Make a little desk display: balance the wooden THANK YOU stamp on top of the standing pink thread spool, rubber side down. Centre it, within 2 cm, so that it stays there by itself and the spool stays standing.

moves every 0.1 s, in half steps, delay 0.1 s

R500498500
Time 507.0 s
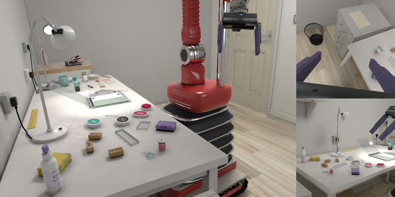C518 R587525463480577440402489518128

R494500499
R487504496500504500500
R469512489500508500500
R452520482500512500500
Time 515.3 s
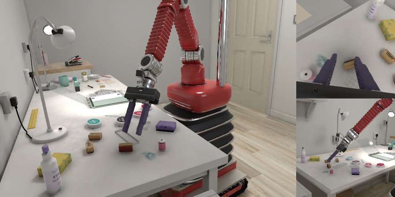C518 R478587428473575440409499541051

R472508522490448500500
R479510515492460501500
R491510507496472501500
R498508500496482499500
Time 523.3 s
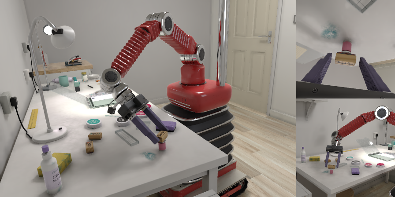C518 R507592426564570469544500590078

R489468506
R480456509
R473446514
R465440519
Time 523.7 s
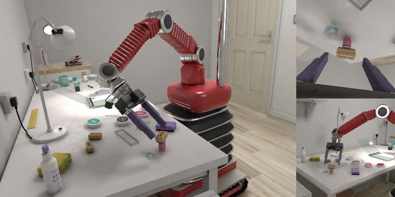C518 R504585428564570469544500590091

R458440522
R458446522
R463454518
R473466514
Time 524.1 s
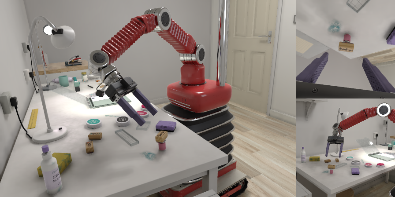C518 R496574432564570469544500590091

R482478511
R491488507
hold
R500496500
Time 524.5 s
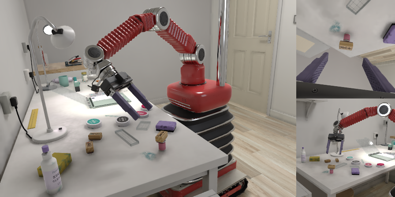C518 R492570434564570469544500590091

hold
hold
hold
hold
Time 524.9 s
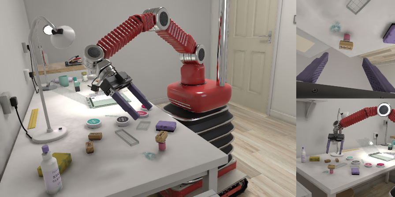C518 R492570434564570469544500590091

hold
hold
hold
hold
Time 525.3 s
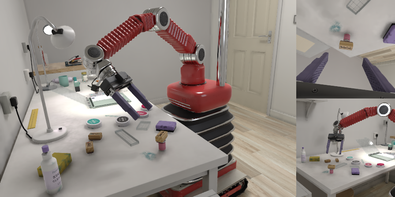C518 R492570434564570469544500590091

hold
hold
hold
hold
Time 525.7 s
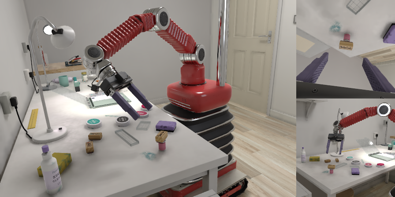C518 R492570434564570469544500590091

done
